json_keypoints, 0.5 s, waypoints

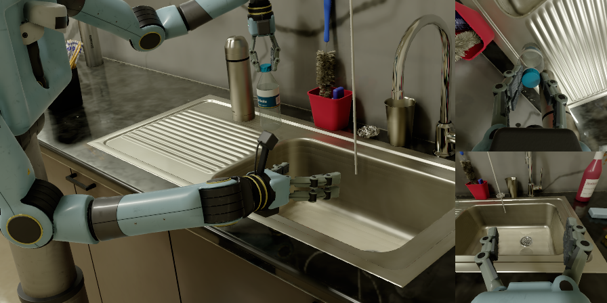R 581 -53 150, 67 71 -20, 73 -69 0, 100. L 497 561 179, 1 0 -100, -99 -16 -1, 29. Camera 542 -1125 698, -10 91 -41, 99 5 -11
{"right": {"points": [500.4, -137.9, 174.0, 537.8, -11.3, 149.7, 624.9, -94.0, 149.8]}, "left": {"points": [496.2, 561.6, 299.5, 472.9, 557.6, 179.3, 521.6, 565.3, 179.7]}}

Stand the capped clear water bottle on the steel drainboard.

{"right": {"points": [501.0, -138.3, 174.2, 537.6, -11.5, 149.9, 625.1, -93.8, 149.6]}, "left": {"points": [495.0, 561.4, 299.8, 461.4, 555.2, 179.4, 532.1, 566.5, 180.4]}}
